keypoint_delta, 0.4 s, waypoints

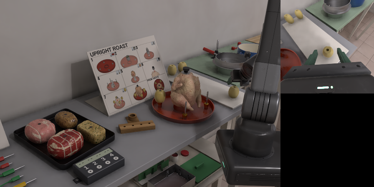R 483 657 1458, -3 67 74, 100 0 4, 66. Camera 763, 1 45 89, 100 -2 0

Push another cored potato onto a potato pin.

R500565528493500500505500500
